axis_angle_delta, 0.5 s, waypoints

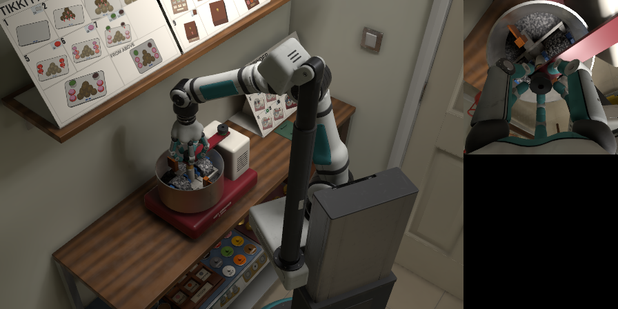R 416 324 1102, 1 0 -100, -88 -48 0, 47, tips 0 -32 146, 30 -10 147, 19 25 147, -18 26 146, -30 -10 146. Base. Camera -832 675 2286, 68 -28 -68, -37 -93 0

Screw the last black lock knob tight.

position: 0.0 0.0 0.0; rotation: -0.05 0.03 -1.00 1.8; gripper: 3.8; thumb: 0.0 0.4 0.0; index: -0.6 0.2 0.0; middle: -0.4 -0.5 0.0; ring: 0.2 -0.4 0.0; little: 0.3 0.2 0.0
